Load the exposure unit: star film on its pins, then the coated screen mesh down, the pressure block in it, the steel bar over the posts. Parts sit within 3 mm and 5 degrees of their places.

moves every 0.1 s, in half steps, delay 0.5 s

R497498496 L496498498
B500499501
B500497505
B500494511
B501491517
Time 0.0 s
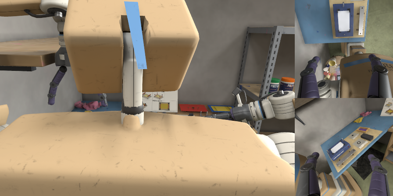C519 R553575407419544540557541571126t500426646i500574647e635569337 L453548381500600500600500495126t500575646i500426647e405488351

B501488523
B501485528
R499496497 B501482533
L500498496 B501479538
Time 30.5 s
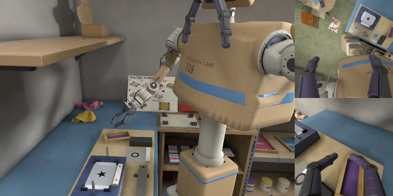C519 R458628509429561464455500589030t500476646i500523647e534547561 L532504371500600500461500592126t500575646i500426647e575444346

R501530523500508500500
R499520511
hold
hold
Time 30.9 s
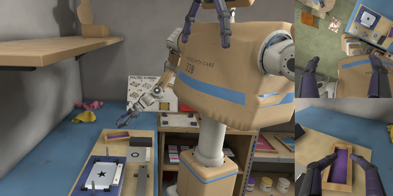C519 R461638524425561475469501595030t500476646i500523647e541551558 L532504371500600500461500592126t500575646i500426647e575444346

R488520500
R479536500503500499500
R478544499
R483544498e497524480
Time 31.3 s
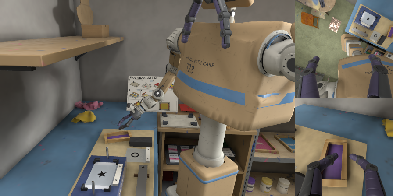C519 R462642528423561479474501597029t500477646i500523647e543555555 L532504371500600500461500592126t500575646i500426647e575444346

R490540501e500518484
R495532502t500504500i500494499
R496524503
Rt500504500i500494500
Rt500504500i500495500
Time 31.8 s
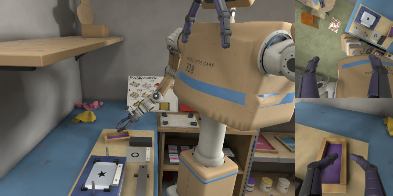C519 R459648528423561480474500597029t500477646i500523647e540561551 L532504371500600500461500592126t500575646i500426647e575444346

Rt500504500i500496500
Rt500504500i500495500
Rt500504500i500499500
R497504501t500504498i500492497
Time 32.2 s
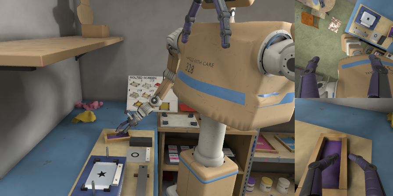C519 R459653527423561480474500597021t500481646i500518646e538564548 L532504371500600500461500592126t500575646i500426647e575444346

R497488501t500513494i500479490
R497468501t500522489i500467481
R496442498500498500500t500524487i500466479
R495424493499496502500t500524487i500466480
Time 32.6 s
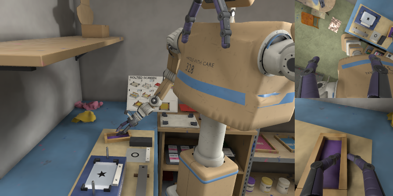C519 R459653528424561480474499597014t500485646i500515647e538564548 L532504371500600500461500592126t500575646i500426647e575444346

R492412482499492502500e506422551
R491410466500488500500
R489422441498480499500
R484444421497472501500
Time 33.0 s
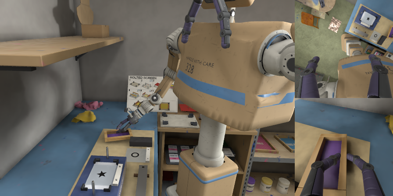C519 R459648527424561480474499597010t500486645i500512646e540561551 L532505371500600500461500592126t500575646i500426647e575444346

R483466406499466502500
R483482402499464502500
R483488397498462499500
R482490399498462499500
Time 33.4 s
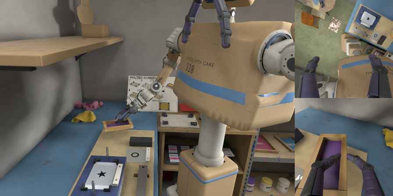C519 R458626519426562473466499594009t500487645i500513646e537543562 L532504371500600500461500592126t500575646i500426647e575444346

R482490396500462500500
R482490396500462500500
R483488397498462499500
R482488396498462499500
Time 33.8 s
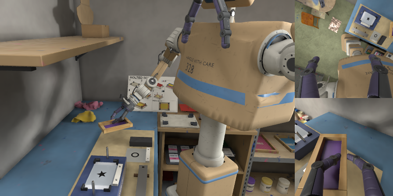C519 R456621501433561458446499584009t500487645i500513646e531542563 L532505371500600500461500592126t500575646i500426647e575444346

R482488396499462497500
R480488395499460497500
R480490395498460499500
R482490396500462500500
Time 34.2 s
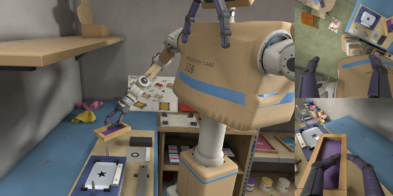C519 R453617475448561440423499564009t500487645i500513646e518549557 L532504371500600500461500592126t500575646i500426647e575444346

R481488394501462498500
R482492396501464498500
R481510410501468498500
R485532423501474498500
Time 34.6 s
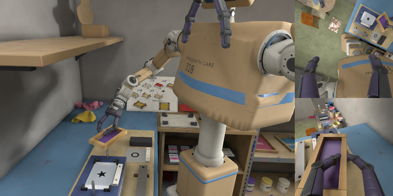C519 R451614455464561429410499544009t500487645i500513646e509556549 L532504371500600500461500592126t500575646i500426647e575444346

R490550444500480500500
R491562466500486500500
R492566482
R494562490501498498500
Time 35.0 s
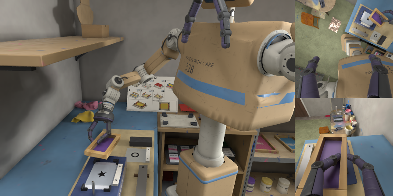C519 R448613430486561422401499516009t500487645i500513646e491563527 L532504371500600500461500592126t500575646i500426647e575444346

R496552495
R494540499
R495524502
hold
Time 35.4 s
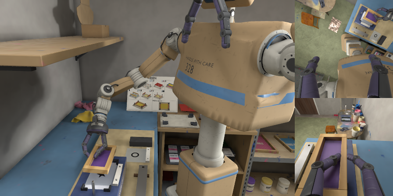C519 R447623422495561421400499506009t500487645i500513646e486564516 L532504371500600500461500592126t500575646i500426647e575444346

hold
hold
R494510499500500496500
R495516497500500491500
